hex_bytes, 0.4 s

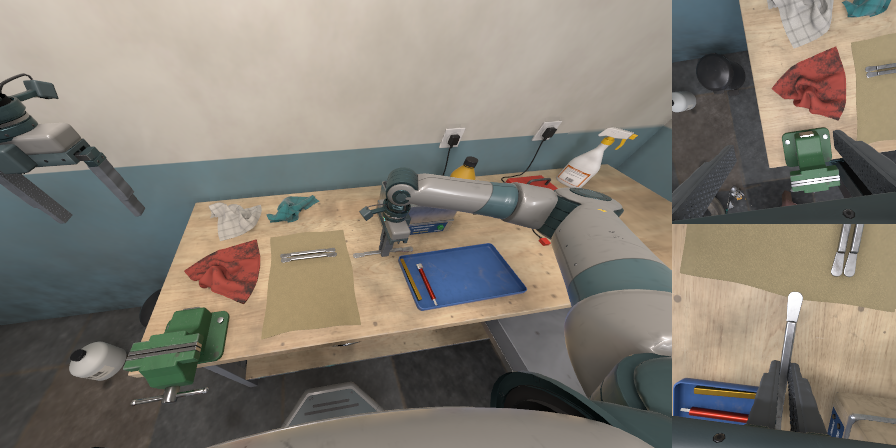R 155 592 416, 0 100 0, -15 0 99, 12. L -473 319 317, 0 100 0, 99 0 14, 128. Base. Head -8 48. Camera 1579, 0 75 67, 100 0 0

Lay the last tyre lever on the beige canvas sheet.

BE0936833800800800FF77FF7FC801800800800000800800800800800
